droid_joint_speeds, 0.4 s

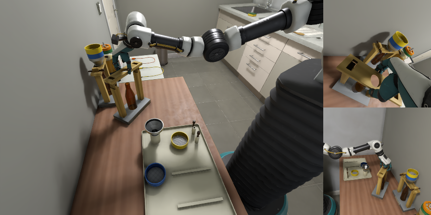R joints 55 33 48 -1 -79 41, 565 -616 270, 2 7 -100, 45 -89 -5, 46, tips 15 16 124, 23 77 125, 6 77 125, -10 43 56, -22 42 51. Torso joints 435. Base. Camera 740 25 619, -37 -63 -69, -85 53 -3

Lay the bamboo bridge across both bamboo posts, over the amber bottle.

[-0.04, -0.02, 0.04, -0.06, 0.01, -0.01, 0.67, 0.000, 0.000, 0.000, 0.000, 0.000, 0.000, 0.000, 0.000, 0.000, 0.000, 0.000, 0.000, 0.000, 0.000, 0.000, 0.000, 0.000, 0.000, 0.000]
